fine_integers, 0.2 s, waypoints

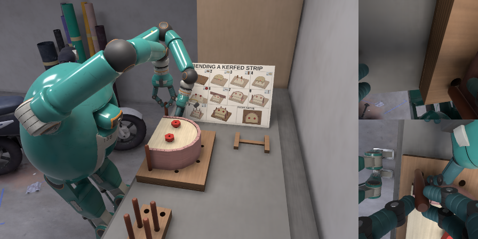R 331 169 195, 1 0 -100, 98 19 1, 6, tips 0 -11 145, 12 14 146, -12 10 146. L 356 226 64, -28 -28 -92, 10 -96 26, 110, tips 0 64 145, 12 -63 146, -12 -63 146. Base. Camera 675 -774 739, -24 81 -53, 97 25 -6
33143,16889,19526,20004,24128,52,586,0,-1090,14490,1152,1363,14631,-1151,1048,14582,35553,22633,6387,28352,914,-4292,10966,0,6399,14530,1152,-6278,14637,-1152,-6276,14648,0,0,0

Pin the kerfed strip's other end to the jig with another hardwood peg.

33407,16296,19326,19904,24007,236,0,0,-617,14287,1151,749,14420,-1152,930,14552,35569,22285,6447,28376,756,-4249,12096,0,7514,14225,1151,-6321,14601,-1151,-6262,14712,2,0,-1
